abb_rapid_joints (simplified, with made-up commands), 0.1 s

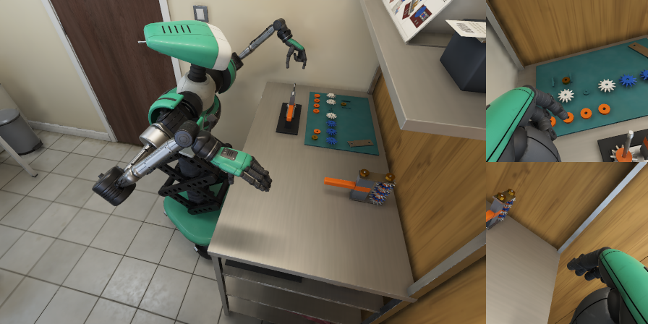R joints 141 113 -89 132 -95 75 -160, 413 -404 257, 31 0 -95, 95 1 31, 96, tips 15 -12 123, 21 106 124, 4 106 125, -13 107 122, -28 104 102. L joints -7 68 60 109 89 -92 24, 422 468 215, 8 -39 -92, -97 -22 1, 46, tips 15 -5 125, 15 -88 126, 6 -44 74, -10 -40 66, -21 -39 59. Torso joints 169. Base. Camera 539 -857 815, -21 67 -71, 96 29 -1
T_ROB_R: MoveAbsJ [141.4,112.5,-88.9,132.0,-94.5,75.0,-160.0], v10, fine, tool0;
T_ROB_R: g_MoveTo 96.0;
T_ROB_R: Set_thumb [15.0,-12.1,123.1];
T_ROB_R: Set_index [21.1,105.7,124.2];
T_ROB_R: Set_middle [3.9,106.3,125.3];
T_ROB_R: Set_ring [-12.5,106.7,121.6];
T_ROB_R: Set_little [-28.1,104.4,102.2];
T_ROB_L: MoveAbsJ [-6.7,67.7,60.5,109.1,89.3,-91.8,24.4], v10, fine, tool0;
T_ROB_L: g_MoveTo 45.9;
T_ROB_L: Set_thumb [15.2,-4.9,124.9];
T_ROB_L: Set_index [15.3,-88.0,125.8];
T_ROB_L: Set_middle [6.4,-43.6,74.3];
T_ROB_L: Set_ring [-9.7,-40.3,65.7];
T_ROB_L: Set_little [-21.4,-39.3,59.3];
Set_torso [168.9];
Set_base [0.0,0.0,0.0];

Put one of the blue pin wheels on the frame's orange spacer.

T_ROB_R: Set_thumb [14.9,-12.0,123.1];
T_ROB_L: MoveAbsJ [-5.4,75.6,49.8,104.5,95.8,-81.5,21.0], v500, fine, tool0;
T_ROB_L: g_MoveTo 46.0;
T_ROB_L: Set_index [15.4,-88.2,125.8];
T_ROB_L: Set_middle [6.4,-43.7,73.6];
T_ROB_L: Set_ring [-9.8,-40.4,64.9];
T_ROB_L: Set_little [-21.2,-39.2,58.5];
Set_base [-0.1,0.0,0.0];
